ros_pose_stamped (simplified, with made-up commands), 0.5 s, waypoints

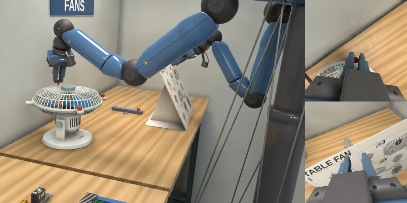R 497 -110 1130, 76 19 -62, 24 -97 0, 30. L 677 413 1064, 37 -11 -92, -29 -96 0, 14. Base. Camera -512 1130 1376, 65 -71 -27, -72 -69 8
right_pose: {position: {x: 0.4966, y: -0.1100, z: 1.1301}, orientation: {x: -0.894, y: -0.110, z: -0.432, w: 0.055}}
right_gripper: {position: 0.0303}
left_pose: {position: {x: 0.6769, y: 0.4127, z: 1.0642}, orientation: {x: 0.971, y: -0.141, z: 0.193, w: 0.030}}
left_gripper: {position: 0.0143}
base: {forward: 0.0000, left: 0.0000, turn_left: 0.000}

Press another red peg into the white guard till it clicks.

right_pose: {position: {x: 0.4971, y: -0.1099, z: 1.1297}, orientation: {x: -0.894, y: -0.109, z: -0.430, w: 0.056}}
left_pose: {position: {x: 0.6731, y: 0.4136, z: 1.0490}, orientation: {x: 0.970, y: -0.141, z: 0.193, w: 0.030}}
left_gripper: {position: 0.0004}
base: {forward: 0.0001, left: 0.0000, turn_left: 0.000}
